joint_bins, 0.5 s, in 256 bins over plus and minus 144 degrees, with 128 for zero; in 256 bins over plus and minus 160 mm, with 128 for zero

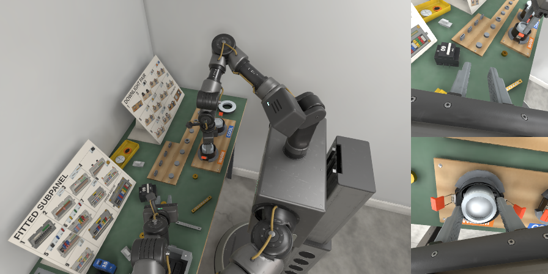R joints 115 31 -122 134 -62 2 167, 393 -222 63, 0 0 -100, 36 -93 0, 58. L joints 82 63 -83 136 -35 -4 -90, 449 146 161, 30 -78 -54, -93 -36 0, 30. Torso joints 706. Base. Camera 148 536 1024, 21 -63 -75, -95 -30 -2

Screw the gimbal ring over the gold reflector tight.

128 128 129 128 127 128 113 149 128 128 128 128 128 128 128 69 128 128 128 128
